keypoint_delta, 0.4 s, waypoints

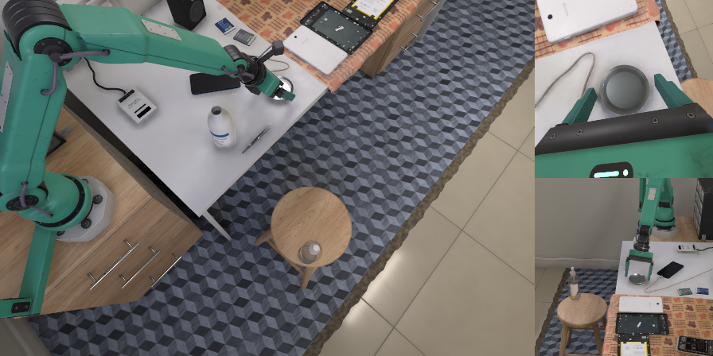R 24 690 532, 49 81 32, 64 -8 -77, 98. Camera 1477, -1 94 34, 100 1 0

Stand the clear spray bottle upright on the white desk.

R486447442512500495497500484
